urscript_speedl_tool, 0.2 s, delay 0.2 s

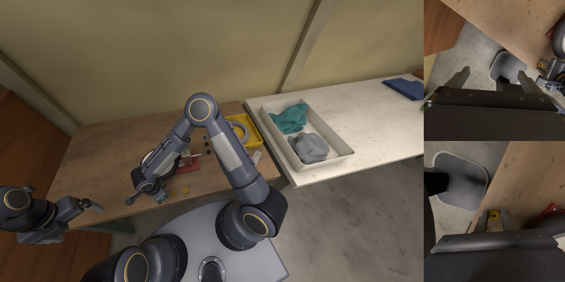R -236 693 188, 0 100 0, -73 0 69, 28. L -418 517 58, 0 100 0, 73 0 68, 110. Base. Camera 1508, 0 80 59, 100 0 0

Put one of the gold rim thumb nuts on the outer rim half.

speedl(in_tool([0.001, 0.003, -0.015, 0.00, 0.00, 0.00]), a=5) # right
rq_move(255) # right
speedl(in_tool([0.000, 0.000, 0.000, 0.00, 0.00, 0.00]), a=5) # left
rq_move(0) # left
set_base([0.000, 0.000, 0.00])
